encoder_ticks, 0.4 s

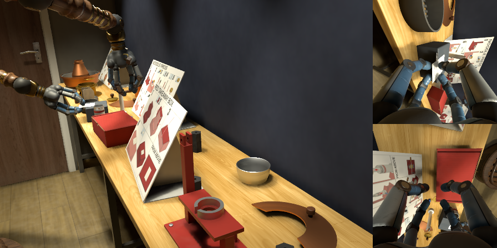R joints 9 73 -98 54 77 -70 -88, 835 -8 200, 9 0 -100, -73 69 -6, 48, tips 0 -33 179, 34 0 179, 0 34 179, -33 0 179. L joints 90 46 -131 95 -40 -21 -48, 670 315 78, 86 -17 -47, 46 63 62, 32, tips 0 26 179, 26 0 179, 0 -25 179, -26 0 179. Torso joints 529. Base. Camera 426 -1494 566, 39 86 -34, 90 -44 -6
2153,2878,927,2657,2922,1254,1042,48,0,-33,179,34,0,179,0,34,179,-33,0,179,3073,2575,553,3125,1594,1810,1504,32,0,26,179,26,0,179,0,-25,179,-26,0,179,529,0,0,2048

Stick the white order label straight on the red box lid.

2152,2878,928,2656,2922,1254,1041,48,0,-34,179,34,0,179,0,33,179,-33,0,179,3073,2575,553,3124,1594,1810,1504,21,0,21,179,21,0,179,0,-20,179,-21,0,179,529,0,0,2048
